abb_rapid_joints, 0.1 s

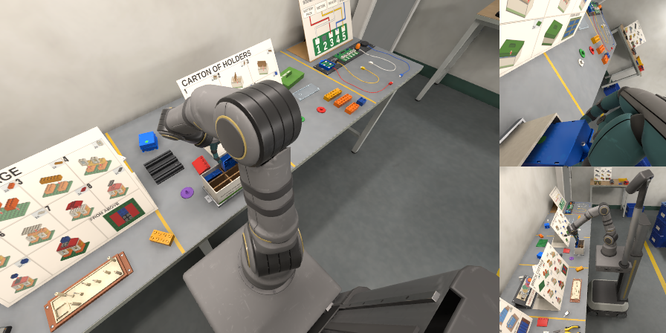R joints 28 12 31 119 -48 76 112, 366 -110 926, -25 -6 -97, 0 -100 6, 37, tips 12 5 104, 13 72 105, 5 37 57. Torso joints 506. Base. Head -40 55. Camera -5 112 1467, 44 -37 -82, -64 -77 0
MoveAbsJ [27.9,12.4,31.2,119.3,-47.6,75.8,112.3], vmax, fine, tool0;
g_MoveTo 36.9;
Set_thumb [12.2,5.0,104.0];
Set_index [12.9,72.4,105.0];
Set_middle [5.3,36.6,57.5];
Set_torso [505.6];
Set_base [0.0,0.0,0.0];
Set_head [-40.0,54.9];

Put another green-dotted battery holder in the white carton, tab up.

MoveAbsJ [28.5,12.5,31.0,119.8,-47.3,74.4,112.1], vmax, fine, tool0;
g_MoveTo 22.3;
Set_thumb [12.3,9.8,104.0];
Set_index [13.2,67.9,105.0];
Set_middle [5.3,36.6,57.4];
Set_base [0.1,-0.1,0.0];
